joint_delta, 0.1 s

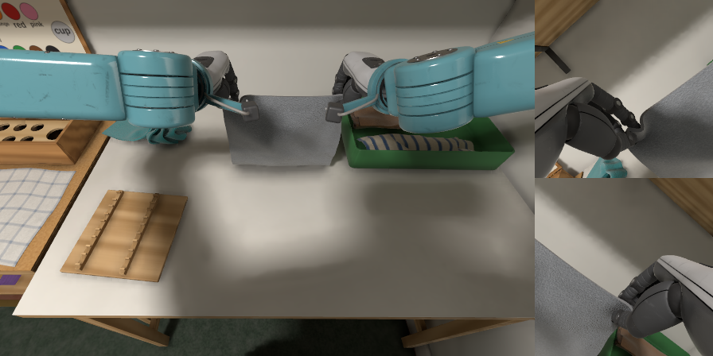R joints 130 38 -125 125 34 -63 111, 567 -131 237, 40 10 -91, 92 0 40, 0, tips 14 43 122, 19 56 125, 4 56 124. L joints 107 33 -97 120 32 -79 96, 569 72 237, 40 -11 -91, -92 0 -40, 0, tips 15 -42 123, 26 -52 125, 4 -54 124. Torso joints 252. Base. Head 0 52. Camera 166 0 520, 62 0 -78, 0 -100 0

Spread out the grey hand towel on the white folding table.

R481503492533484478523500t504520491i500484493m501495497 L481503488532490481524500t503479491i494514492m501506497 B500500500
